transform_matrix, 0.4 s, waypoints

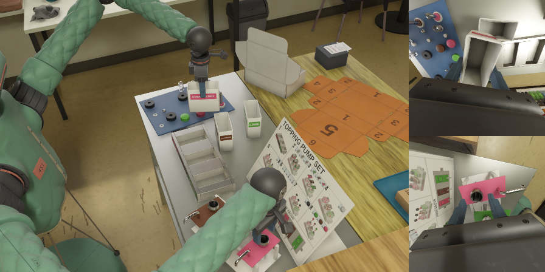R 803 -379 146, 0 0 -100, -84 -55 0, 49. L 731 225 229, 0 0 -100, -19 -98 0, 57. Camera 597 -959 1082, 8 73 -68, 99 -16 -6
right matrix: 0.546 -0.837 -0.001 0.803 -0.837 -0.546 0.004 -0.379 -0.004 -0.001 -1.000 0.146; gripper: 0.049
left matrix: 0.983 -0.186 0.000 0.731 -0.186 -0.983 0.002 0.225 0.000 -0.002 -1.000 0.229; gripper: 0.057

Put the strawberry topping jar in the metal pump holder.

right matrix: 0.547 -0.837 -0.001 0.803 -0.837 -0.547 0.003 -0.379 -0.003 -0.001 -1.000 0.145
left matrix: 0.989 0.150 -0.008 0.670 0.150 -0.989 -0.002 0.175 -0.008 0.001 -1.000 0.167; gripper: 0.054
